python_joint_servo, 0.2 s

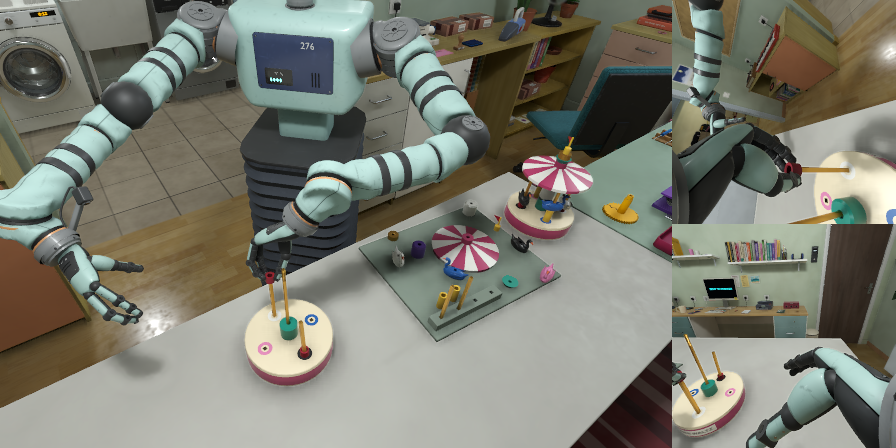R joints 75 23 -32 15 129 -84 0, 646 -121 200, -35 62 -70, 88 47 -2, 81, tips 13 -10 103, 18 89 104, 3 90 105. L joints 64 46 -62 92 95 -54 -26, 538 68 165, 36 1 -93, -5 100 -1, 10, tips 12 -28 105, 20 -50 105, 5 -51 105. Torso joints 322. Base. Camera 1002 263 711, -75 -12 -65, -18 98 2
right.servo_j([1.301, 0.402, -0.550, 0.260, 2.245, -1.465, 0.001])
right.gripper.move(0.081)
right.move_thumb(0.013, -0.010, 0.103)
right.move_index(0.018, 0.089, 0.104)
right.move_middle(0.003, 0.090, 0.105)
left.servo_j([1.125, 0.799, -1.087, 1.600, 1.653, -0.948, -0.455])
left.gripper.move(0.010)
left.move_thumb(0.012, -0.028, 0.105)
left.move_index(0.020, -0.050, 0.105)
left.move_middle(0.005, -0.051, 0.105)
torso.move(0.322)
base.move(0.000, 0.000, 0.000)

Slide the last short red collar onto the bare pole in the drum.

right.servo_j([1.300, 0.403, -0.551, 0.262, 2.245, -1.465, 0.002])
left.servo_j([1.118, 0.796, -1.088, 1.594, 1.648, -0.942, -0.462])
left.gripper.move(0.000)
left.move_thumb(0.014, -0.035, 0.103)
left.move_index(0.019, -0.046, 0.104)
left.move_middle(0.005, -0.048, 0.104)
